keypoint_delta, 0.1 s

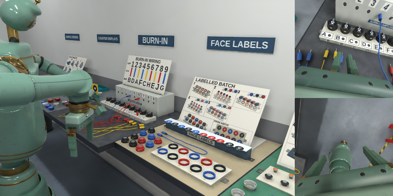R -221 371 731, -1 100 0, -20 0 -98, 110. L -341 464 1557, 51 72 47, 68 0 -74, 18. Base. Camera 528, 0 28 96, 100 1 0

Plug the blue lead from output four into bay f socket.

R500500500500500500500500499 L498520500504497500504497501 B500500500
